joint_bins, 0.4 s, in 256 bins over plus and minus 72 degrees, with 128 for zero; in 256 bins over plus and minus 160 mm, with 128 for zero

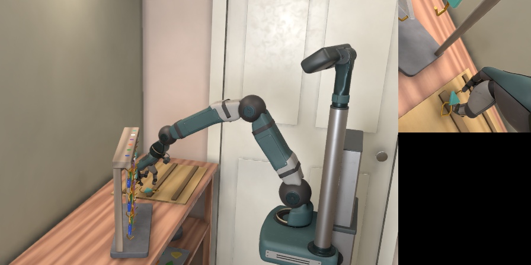R joints 1 25 95 28 -24, 657 -8 59, -5 -25 -97, 94 31 -13, 21, tips 15 21 124, 15 72 125, 6 43 74. Torso joints 468. Base. Camera -97 1491 798, 32 -90 -30, -94 -34 3

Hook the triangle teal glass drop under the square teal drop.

128 129 130 125 128 57 128 128 128 128 128 128 128 128 128 128 128 128 128
